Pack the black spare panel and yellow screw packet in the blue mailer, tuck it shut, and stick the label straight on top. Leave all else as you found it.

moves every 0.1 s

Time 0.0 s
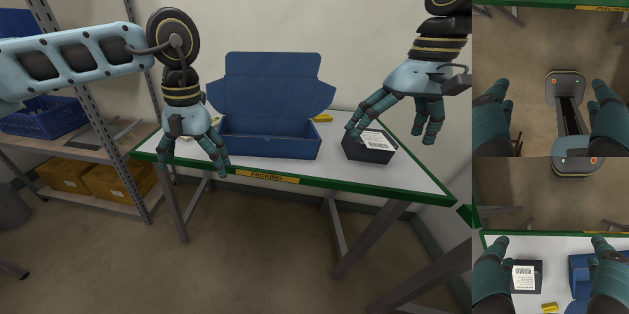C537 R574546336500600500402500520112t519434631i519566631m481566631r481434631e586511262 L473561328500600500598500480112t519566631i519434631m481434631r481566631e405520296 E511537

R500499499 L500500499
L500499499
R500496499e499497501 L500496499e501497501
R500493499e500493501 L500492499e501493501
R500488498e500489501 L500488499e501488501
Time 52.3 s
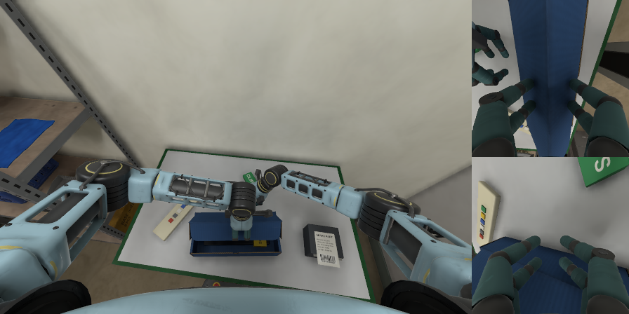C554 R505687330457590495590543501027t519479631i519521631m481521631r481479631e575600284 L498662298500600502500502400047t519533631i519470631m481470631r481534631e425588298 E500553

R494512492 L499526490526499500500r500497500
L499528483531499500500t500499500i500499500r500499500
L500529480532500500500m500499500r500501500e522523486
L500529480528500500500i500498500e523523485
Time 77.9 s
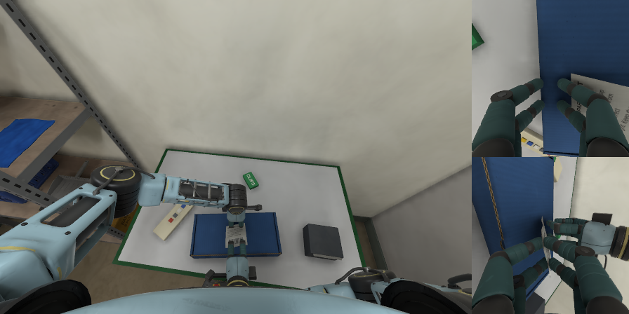C553 R495669285499554584499416554000t518486626i519497627m481503629r481493630e569620249 L494683313500600508501508400021t519519632i519482631m481483631r481519631e428591297 E500553

R500498503503505504500 L500481505t500501501r500501501
R500498506505507506500 L500483506t500497500r500497500
R500500510505507506500t500508497i500482487m500473480 L500490504t500496499r500496499
R500503512504505506500
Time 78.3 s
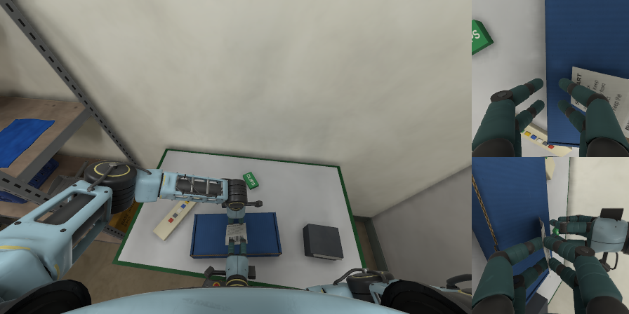C553 R495668287501551586507414551000t518486626i519497627m481503629r481493630e567620249 L494678315500600509501509400020t519519632i519482631m481483631r481519632e427589298 E500553

R500507511503504504500
R500510509502502503500
R500513505
R500515502
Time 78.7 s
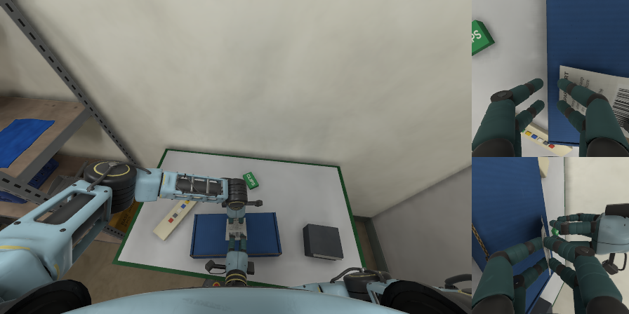C554 R495671290502549587512413548000t518486626i519497627m481503629r481493630e566620249 L494677315500600509501509400019t519517631i519482631m481483631r481518631e427589298 E500553

R500516499498500500500
R500513498
Ri500483488
hold
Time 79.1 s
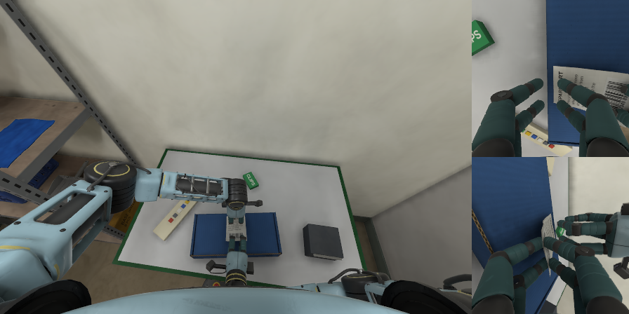C553 R495676290502550587512414549000t518486626i519497627m481503629r481493630e565621248 L494677315500600509501509400019t519517631i519482631m481483631r481518631e427589298 E500553

R500501499
hold
hold
L500506498
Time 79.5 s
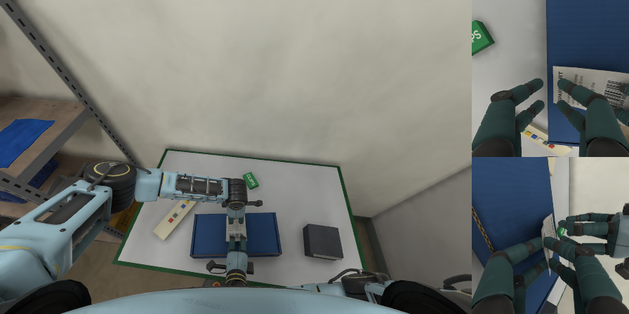C553 R495676290502550586512414550000t518486626i519497627m481503629r481493630e565621248 L494677315500600509501509400019t519517631i519482631m481483631r481518631e427589298 E500553

L500512497
L500516497
L500516497
L500513498e505503498
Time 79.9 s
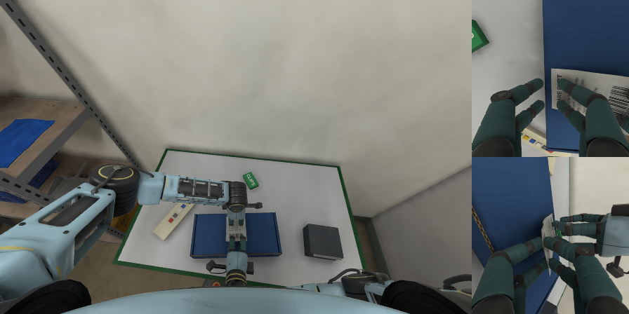C553 R495676290502550586512414550000t518486626i519497627m481503629r481493630e565621248 L494682314500600509501509400019t519517631i519482631m481483631r481518631e428591297 E500553

L499510499
Rm500473479 L499507499
hold
hold
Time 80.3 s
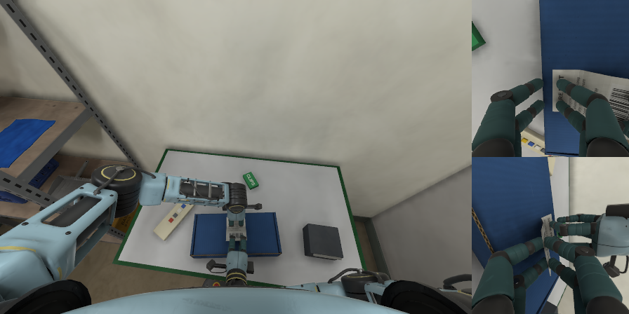C553 R495676291502550587512414549000t518486626i519498627m481503629r481492631e565621249 L494683314500600508501508400017t518516630i519482631m481483631r481516630e429591298 E500553

Lt500502501
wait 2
Lt500503502
Rt500506498i500486491m500477484r500526484 Lr500502502
R500499499t500502499i500494497m500491495r500511495
Rt500499500i500501500m500501500r500499500 Lt500504502
R500498500t500497500i500503500m500503500r500497500
